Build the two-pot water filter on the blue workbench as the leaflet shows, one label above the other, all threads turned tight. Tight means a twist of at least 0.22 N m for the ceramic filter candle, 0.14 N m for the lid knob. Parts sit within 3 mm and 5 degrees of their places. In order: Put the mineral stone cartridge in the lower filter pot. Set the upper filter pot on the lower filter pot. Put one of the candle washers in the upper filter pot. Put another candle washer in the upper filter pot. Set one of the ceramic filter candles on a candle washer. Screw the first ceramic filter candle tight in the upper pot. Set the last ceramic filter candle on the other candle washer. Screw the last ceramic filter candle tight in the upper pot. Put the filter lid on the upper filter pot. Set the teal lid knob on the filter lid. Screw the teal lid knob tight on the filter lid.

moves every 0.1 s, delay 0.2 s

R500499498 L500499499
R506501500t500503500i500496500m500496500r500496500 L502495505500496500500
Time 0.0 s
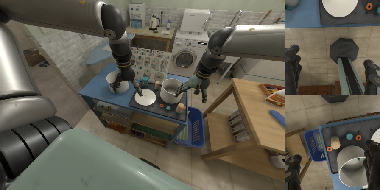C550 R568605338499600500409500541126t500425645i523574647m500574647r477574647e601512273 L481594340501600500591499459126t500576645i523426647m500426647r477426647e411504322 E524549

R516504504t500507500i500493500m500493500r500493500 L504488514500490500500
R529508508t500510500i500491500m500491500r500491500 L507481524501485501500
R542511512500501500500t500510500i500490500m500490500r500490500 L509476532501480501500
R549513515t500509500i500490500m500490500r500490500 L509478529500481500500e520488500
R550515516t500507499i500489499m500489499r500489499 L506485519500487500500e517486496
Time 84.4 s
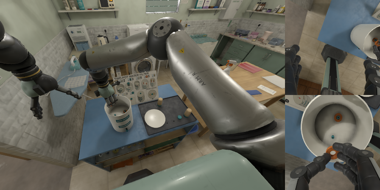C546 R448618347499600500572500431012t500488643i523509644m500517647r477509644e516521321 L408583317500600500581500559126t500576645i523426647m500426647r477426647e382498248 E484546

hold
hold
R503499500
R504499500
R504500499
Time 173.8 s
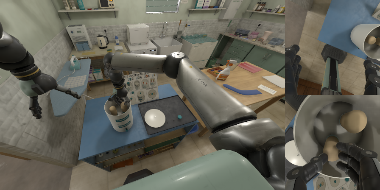C546 R466630357500600500413500550020t500482643i523517646m500519646r477515646e534547334 L408582317500600500581500559126t500576645i523426647m500426647r477426647e382498248 E484546

R501504497500538500500
R500504497500520500500
hold
R500504497499501500500
hold
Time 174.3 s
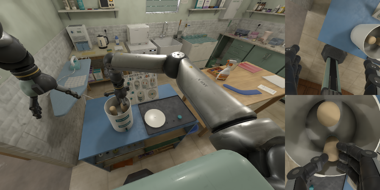C546 R466630357500600501456499590020t500483643i523517646m500520647r477515646e534547334 L408582317500600500581500559126t500576645i523426647m500426647r477426647e382498248 E484546

hold
R501494498r500501500
R500490497500496501500t500499501i500501501m500497500r500502501e499482498
R500493498500477501500t500496501i500503501m500501500r500505501e496469495
R502497498500456500500t500495502i500504501r500505501e494468493
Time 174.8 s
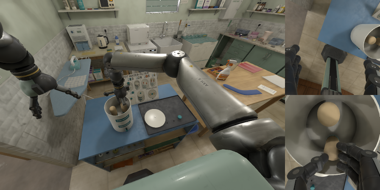C546 R466628357500600500456500590017t500483643i523517646m500518646r477515646e534546334 L408582317500600500581500559126t500576645i523426647m500426647r477426647e382498247 E484546

R502497499500446500500t500496501i500503500m500503500
R502498499500446500500
R502500500500447500500e494487495
R502500500500446500500
R501499499500446500500
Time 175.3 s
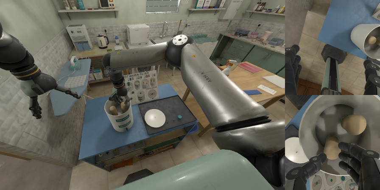C546 R466627356500600500403500525024t500479645i523520646m500520646r477520647e533533332 L408582317500600500581500559126t500576645i523426647m500426647r477426647e382498248 E484546

R501499498500446499500
R502498499500445499500e491486492
R502499499500446500500
R502499499500446500500
R502499499500445500500e495494496
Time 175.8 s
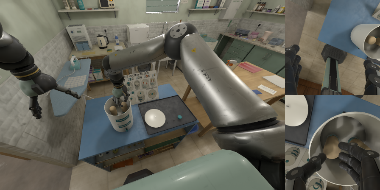C546 R466627356500600500429500430025t500478645i523521646m500520646r477520647e530524328 L408582317500600500581500559126t500576645i523426647m500426647r477426647e382498247 E484546

R501499499500446500500e497500499
R501500499500446500500e497502500
R502500499500446499500e499504501
R502499499500445499500e499504501
R501499499500446500500e497502500
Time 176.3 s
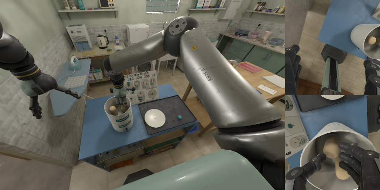C546 R466628356500600500525500403025t500478645i523521646m500520646r477520647e529521326 L408582317500600500581500559126t500576645i523426647m500426647r477426647e382498248 E484546

R501499499500446500500e497500499
R502499499500446500500e498502500
R502499499500445500500e497502500
R502499499500445500500e497502500
R501499499500446500500e497502500
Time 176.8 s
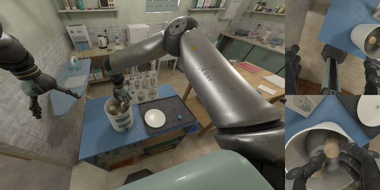C546 R466627356500600500596500472025t500478645i523521646m500520646r477520647e529521326 L408582317500600500581500559126t500576645i523426647m500426647r477426647e382498248 E484546

R501500499500446500500e498503501
R502500499500446500500e498503501
R502501499500446500500e496501499
R502503499500449500500
R501502499500469500500
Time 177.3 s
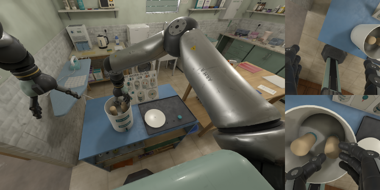C546 R466628356500600500573500568025t500478645i523521646m500520646r477520647e529521326 L408583317500600500581500559126t500576645i523426647m500426647r477426647e382498248 E484546

R501500499500489500500
hold
hold
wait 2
R502500499500504500500
R502502499500511500500t500505498i500498499m500498499r500497499
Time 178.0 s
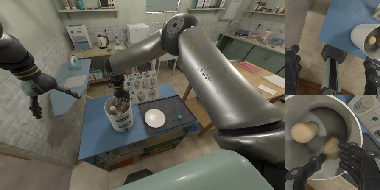C546 R466629356500600500542500591025t500478645i523521646m500520646r477520647e527519325 L408582317500600500581500559126t500576645i523426647m500426647r477426647e382498248 E484546

R501504499500523500500t500502500i500499500m500499500r500498500
R502505499501535500500t500503499
R502505499501542500500t500507498i500497499m500497499r500497499
R502505498500543501500t500504499i500498500m500498500r500498499
R502504498500544501500
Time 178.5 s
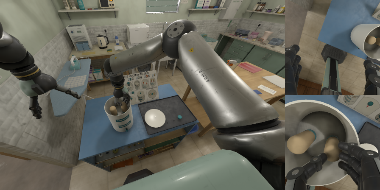C546 R466630357500600501575500566022t500481644i523520646m500520646r477518647e528523327 L408582317500600500581500559126t500576645i523426647m500426647r477426647e382498248 E484546

R502504498499544500500
R502504498499544500500
R502504498500544500500
R502505497500545501500
R502504497500544501500
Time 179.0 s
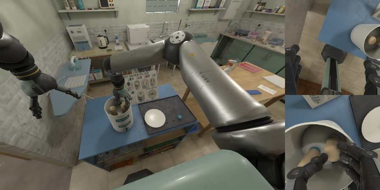C546 R466630357500600500599500489022t500482644i523518646m500522646r477516646e531530330 L408582318500600500581500559126t500576645i523426647m500426647r477426647e382498248 E484546

R501504497499544500500
R501504498499544500500
R501504497500544500500m500496499
R502505497500544500500
R502504497500544501500
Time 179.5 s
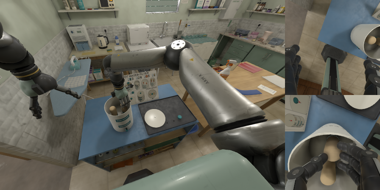C546 R466630357500600500558500419023t500482644i523518646m500522647r477516646e532536332 L408582317500600500581500559126t500576645i523426647m500426647r477426647e382498248 E484546

R501504497500544501500
R501504497500544500500
R501504497499544500500
R501505497499545500500
R501505497499545500500
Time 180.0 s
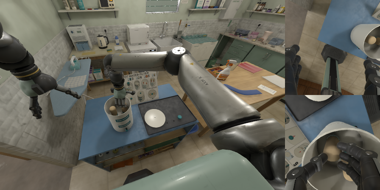C546 R466631357500600501479501402023t500481644i523518646m500521646r477516646e534543334 L408582317500600500581500559126t500576645i523426647m500426647r477426647e382498248 E484546

R501504497500544500500
R501504497500544500500
R501504497500544501500
R501505497500544501500
R501504497499543501500
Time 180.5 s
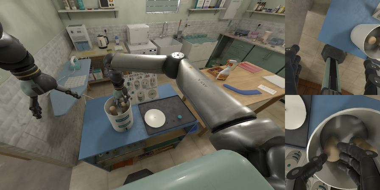C546 R466631357500600501413500451023t500481644i523518646m500521646r477516646e534547334 L408582317500600500581500559126t500576645i523426647m500426647r477426647e382498248 E484546

R500504497499544501500
R500504497499544500500
R500504497500542500500
R500504497500528501500
hold
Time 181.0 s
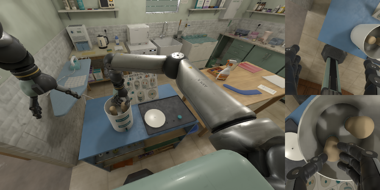C546 R466631357500600500405500531023t500481644i523518646m500522646r477516646e533547334 L408582317500600500581500559126t500576645i523426647m500426647r477426647e382498248 E484546

hold
hold
R500494498t500502500
R500491497t500501500m500499500e498483498
R500495498500497500500t500498500i500501500m500502500r500502500e498485498
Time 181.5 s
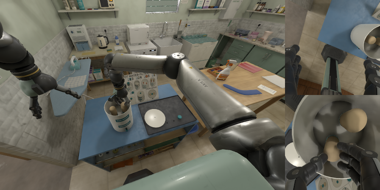C546 R466630357500600500411500546022t500482644i523518646m500522646r477516646e534548334 L408582317500600500581500559126t500576645i523426647m500426647r477426647e382498248 E484546

R501500498500494500500t500495501i500503501r500504501e496492498
R502502499500495500500r500504501
Ri500503500m500500501r500503501
Rm500499500
Rt500498500m500499500
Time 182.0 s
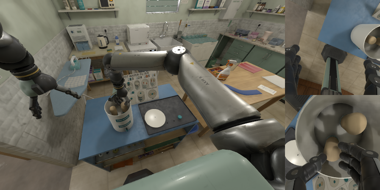C546 R466629356500600500409500541026t500479644i523520647m500522646r477520646e534542334 L408582317500600500581500559126t500576645i523426647m500426647r477426647e382498248 E484546

Rr500501500
hold
Rt500503500i500497500m500497500r500497500
Ri500498500m500498500r500498500
Rt500512496i500494498m500494498r500493498
R502500499t500501500i500498500m500498500r500499500
R502503499t500505498i500497499m500497499r500497499
R501505499t500510497i500494499m500494499r500494499
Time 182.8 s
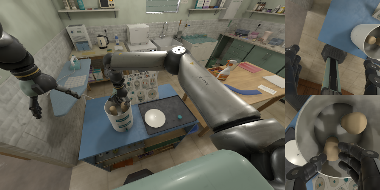C546 R466629356500600500409500541020t500481644i523519646m500519646r477518646e534542334 L408582317500600500581500559126t500576645i523426647m500426647r477426647e382498247 E484546

R502507499t500497502i500501501m500501501r500501501
R502509498t500496502r500503501
R502510499t500495502
R502510499t500495502
R502511499499502500500t500494503m500500502
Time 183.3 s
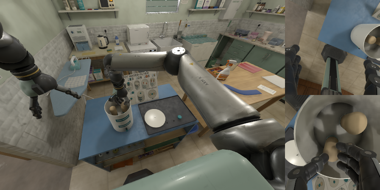C546 R465630357499600501409499541017t500483643i523517646m500518646r477516646e533543334 L408582318500600500581500559126t500576645i523426647m500426647r477426647e382498248 E484546

R502511499499506500500
R502511498500508500500t500494503
R502512498500509500500t500493503m500499500
R502511498500509501500t500493504
R502511498500509501500t500492504
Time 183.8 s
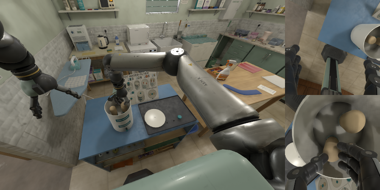C546 R465630357500600500412500547019t500483643i523518647m500519648r477518647e533543334 L408583318500600500581500559126t500576645i523426647m500426647r477426647e382498249 E484546

R503512498500509501500
R502512498500509500500t500491504
R502511498499509500500m500498499
R502511498499509501500t500490505
R502511498500509501500
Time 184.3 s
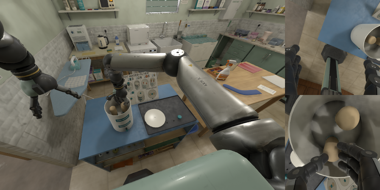C546 R465630357500600501421500562019t500483644i523518647m500519647r477518647e532545334 L408582318500600500581500559126t500576645i523426647m500426647r477426647e382498249 E484546

R503512497501510501500t500490505m500498499
R502512497500510501500t500489504
R502511497500509501500t500488504
R502511497500509500500
R502512497500509500500t500487504
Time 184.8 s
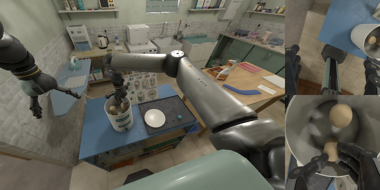C546 R465630358500600500434500575018t500483644i523518647m500519647r477518647e533546335 L408582318500600500581500559126t500576645i523426647m500426647r477426647e382498249 E484546

R502512497500507501500
Rt500486504
Rm500498500
Rt500485504
hold
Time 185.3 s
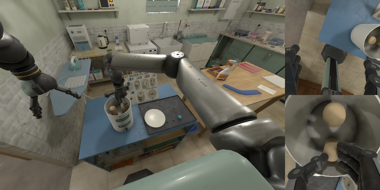C546 R465630358500600500444500583018t500483644i523518647m500518646r477518647e533547335 L408582318500600500581500559126t500576645i523426647m500426647r477426647e382498248 E484546

R501498498t500482504i500503500m500501500r500503500
R502494496501500500500t500478503i500506500m500506500r500507500e499490499
R502491495501497500500t500486500i500509500m500511500r500509500e500482498
R503488496501490500500t500496498i500511500m500512500r500511500e499479497
R502489497500485500500t500500498i500511500m500511500r500510500e497480496
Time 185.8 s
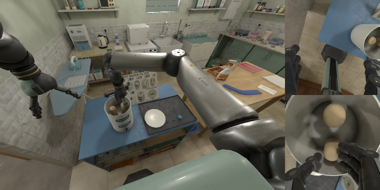C546 R466629356500600500443500582037t500466648i523522647m500521647r477522647e534544333 L408582317500600500581500559126t500576645i523426647m500426647r477426647e382498247 E484546

R502494498500483500500t500501498i500507500e496484496
R502499500500483500500e496486496
R501500500500484500500e495488496
R501499500500483500500e495486495
R502499499500483500500
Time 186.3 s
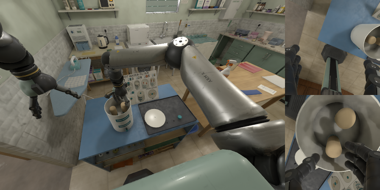C546 R466626356501600501422500563051t500464645i523533647m500533647r477533647e533534332 L408582317500600500581500559126t500576645i523426647m500426647r477426647e382498248 E484546

R502499499500484500500e497493497
R502500499500484500500
R502499499500487500500
hold
hold
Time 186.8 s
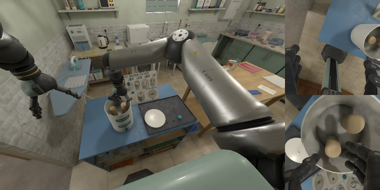C546 R466626356501600501407500536052t500464645i523533647m500534647r477533647e532529330 L408582317500600500581500559126t500576645i523426647m500426647r477426647e382498248 E484546

R501500499500500500500
hold
R502505499
R503514500499500501500
R504519500
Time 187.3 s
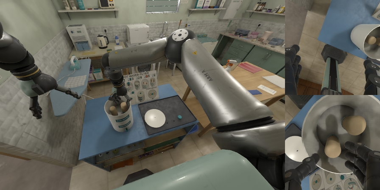C546 R466626356501600501405500533052t500464645i523533647m500534647r477533647e532528330 L408583317500600500581500559126t500576645i523426647m500426647r477426647e382498248 E484546

R503519500
R502513499
R501505499
hold
hold
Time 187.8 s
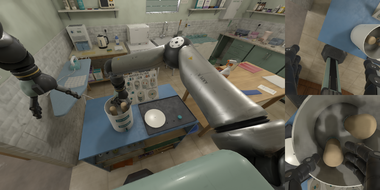C546 R466634356500600499405500533051t500465645i523533647m500534647r477533647e532534331 L408583317500600500581500559126t500576645i523426647m500426647r477426647e382498247 E484546

hold
Rt500503500i500496500m500496500r500496500
Rt500507500i500493500m500493500r500493500
Rt500509500i500490500m500490500r500490500
R502499499500499501500t500511500i500489500m500489500r500489500
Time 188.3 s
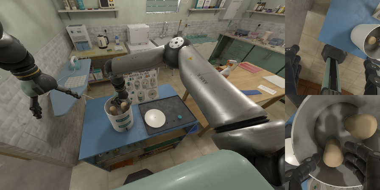C546 R466635356500600500406500533048t500467645i523532647m500532647r477532647e532534332 L408583317500600500581500559126t500576645i523426647m500426647r477426647e382498248 E484546

Rt500502500i500499500m500498500r500499500
R502500498t500511496i500497498m500492497r500497498
R501502498t500522490i500492496m500485495r500492496
R501503499t500527487i500488495m500481494r500488495
R500504499t500525489i500491497r500490497
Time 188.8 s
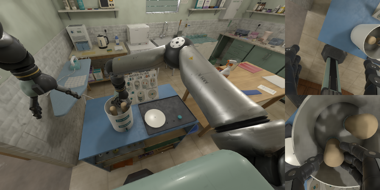C546 R467635356500600500405500532037t500475644i523522646m500529647r477522646e532534332 L408583317500600500581500559126t500576645i523426647m500426647r477426647e382498248 E484546

Rt500527488i500492498m500476493r500488497
R500503499t500526489
hold
R500504499
hold
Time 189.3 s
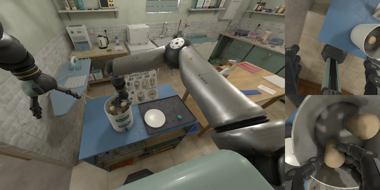C546 R466635356499600500405499532035t500477643i523515644m500530646r477519645e532535332 L408583318500600500581500559126t500576645i523426647m500426647r477426647e382498248 E484546

R500504499500502500500
R500503499500505499500
R500504499500507499500
R500504499500508500500
R500503499499508500500
R500503499499507500500
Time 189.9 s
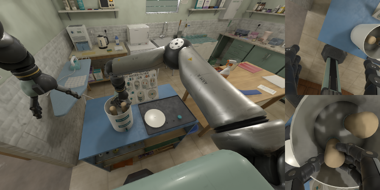C546 R466635356500600500407500538035t500476643i523515643m500529646r477519645e532535332 L408583318500600500581500559126t500576645i523426647m500426647r477426647e382498248 E484546

R500504499500508500500
R500504499500508500500
R500503499500508500500
R500503499500508500500
R500503499499507500500
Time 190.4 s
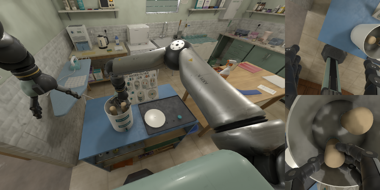C546 R466635356499600500414499550035t500476643i523515644m500529646r477519645e532537333 L408583318500600500581500559126t500576645i523426647m500426647r477426647e382498248 E484546

R501504499499505500500
R501504499500504500500
R500503499500504499500
R500503499500504499500
R501504499500503500500
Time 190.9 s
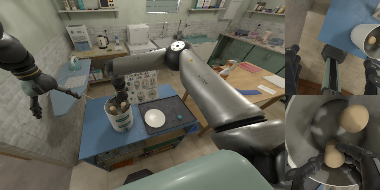C546 R466635356499600500419499559035t500477643i523515644m500530646r477519645e533537333 L408583318500600500581500559126t500576645i523426647m500426647r477426647e382498248 E484546

R501504499499503500500
R501503499499504500500
R501499499500499500500
hold
R501500500
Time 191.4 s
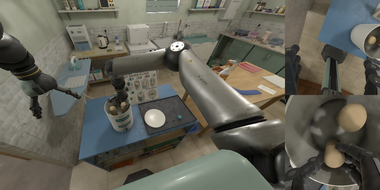C546 R466635356499600500422500563035t500477643i523515643m500530646r477519645e533538333 L408583318500600500581500559126t500576645i523426647m500426647r477426647e382498248 E484546

hold
R501500499
R501500499500501500500t500519493i500496498m500483496r500492497
Rt500506498i500499499m500495499r500498499
Rt500499500i500501500m500501500r500501500
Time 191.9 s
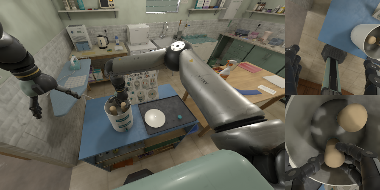C546 R466635356499600500420499561035t500476643i523515644m500530646r477519645e533538333 L408582317500600500581500559126t500576645i523426647m500426647r477426647e382498248 E484546

hold
Ri500501500r500501500
Rt500499500m500501500
Rt500498500i500504500m500503500r500503500
Rt500498500r500503500
Rt500498500i500504501r500503500
Rt500499500i500501500m500499500
R502498499i500505501r500504500
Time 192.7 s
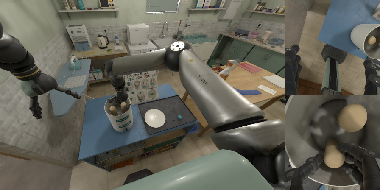C546 R466635356500600500421500561044t500472643i523520644m500534646r477523645e533538333 L408583317500600500581500559126t500576645i523426647m500426647r477426647e382498248 E484546

R502492499t500498501i500508502m500498500r500504501
R502486499i500508502m500497500r500504501
R502482499t500497501m500497500r500503501
R502482499i500503501e498486496
R501488499
hold
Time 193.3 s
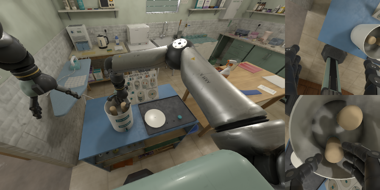C546 R467630356499600500421499561043t500470644i523528646m500531646r477528646e534535332 L408583317500600500581500559126t500576645i523426647m500426647r477426647e382498247 E484546

R501499499
hold
hold
hold
hold
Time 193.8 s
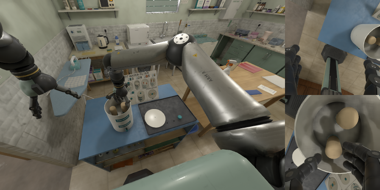C546 R466627356500600500421500561043t500469645i523529647m500530646r477529646e534532331 L408582317500600500581500559126t500576645i523426647m500426647r477426647e382498247 E484546

R502500499
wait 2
R502497499500499500500t500499500i500501500r500501500 L503500500
R502487499500491500500t500495500i500505500m500504500r500505500 L513505502500497500500
R505475499500481500500t500492500i500508500m500507500r500508500 L525511505500493500500
R517471498500467500500t500490500i500510500m500510500r500510500 L538518509500488500500
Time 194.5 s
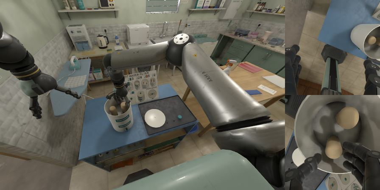C546 R467627356500600500420500561043t500469645i523529647m500530646r477529646e534532331 L409583317500600500581500559126t500576645i523426647m500426647r477426647e382498248 E484546

R532475498500455500500t500488500i500511500m500511500r500511500e525471496 L550523513500485500500
R547492498499453499500t500488500i500512500m500512500r500512500 L556525515500483501500
R558508497499454499500t500487500i500512500m500512500r500512500 L557526515501483500500
R562516496499454500500t500487500i500512500m500512500r500512500 L557528515501483500500e530512541
R560517496500456500500t500487500i500511500m500511500r500511500 L555527515500483500500e534513541
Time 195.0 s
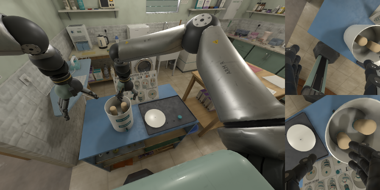C546 R479617356500600500400500500069t500456645i523543647m500543647r477543646e546519330 L430593324499600500565501576126t500576645i523426647m500426647r477426647e390501264 E484546

R560518495500456500500t500487500i500511500m500511500r500511500e549504498 L555526515501482499500e536517540
R560517495500456500500t500488500i500511500m500511500r500511500e554518499 L555527514501482499500
R560518495500456499500t500491501i500511500m500511500r500512500e556526497 L555527514501483500500
R559518496500456499500t500487500i500511500m500510500r500511500e550522492 L554526515501483500500
R555523496499455499500i500509500m500508500r500509500e546523490 L554527515501483500500
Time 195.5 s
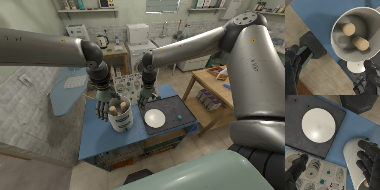C546 R512627354499600500435500424105t500438645i523561647m500561647r477561647e575521329 L460609332500600500536501593126t500576645i523426647m500426647r477426647e409509285 E484546

R547527496500455499500m500506500e538528491 L554527514501483499500
R529529497500462499500t500497500i500502500e522528497 L552529514501482499500
R510527499500473500500t500498500 L546532513501482500500
R501517499500486500500 L533539509501483500500
R498505498501496499500 L519543505501485499500
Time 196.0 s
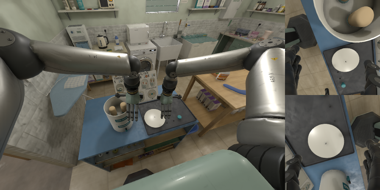C546 R537640352499600500509500400126t500425645i523574647m500574647r477574647e597535324 L490625341500600499503501600126t500576645i523426647m500426647r477426647e434523300 E484546

R497498498 L508535501501489499500
R498497498500500500500 L501523499501493500500
L499511498
hold
hold
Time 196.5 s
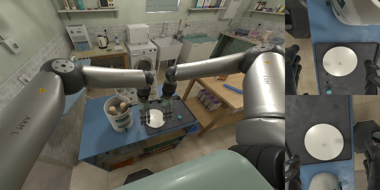C546 R538645352500600500522500402126t500424645i523574647m500574647r477574647e597537324 L501644344499600499478500598126t500576645i523426647m500426647r477426647e447540304 E484546

hold
hold
hold
R498499498 L498499498
R497499498 L498498498
